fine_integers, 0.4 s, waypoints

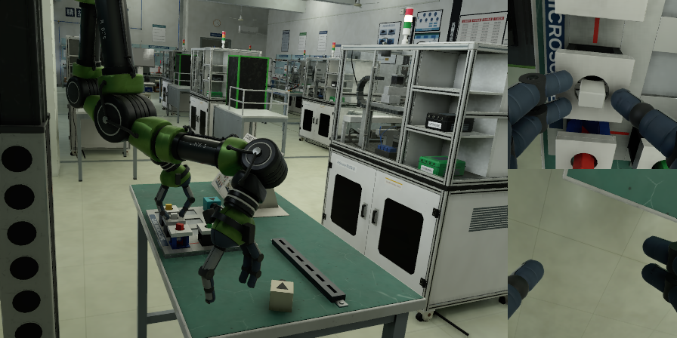R 265 -549 128, 0 0 -100, 91 42 0, 76, tips 0 -47 145, 12 46 147, -12 46 147. L 276 -1 71, -1 -1 -100, 100 0 -1, 29, tips 0 23 145, 12 -23 146, -12 -23 146. Base. Camera 16 -1213 530, 38 89 -24, 93 -37 7
26521,-54876,12819,-16874,-26474,-15,7603,0,-4697,14548,1151,4607,14687,-1152,4623,14696,27592,-66,7105,-22214,-22164,171,2921,0,2314,14482,1152,-2320,14625,-1151,-2314,14629,0,0,0

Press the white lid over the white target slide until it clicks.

26558,-54896,12814,-16867,-26461,-11,7623,0,-4723,14548,1151,4581,14673,-1151,4658,14695,27489,-27,5874,-22151,-22137,242,2995,0,2375,14559,1152,-2257,14678,-1152,-2285,14676,11,-1,1
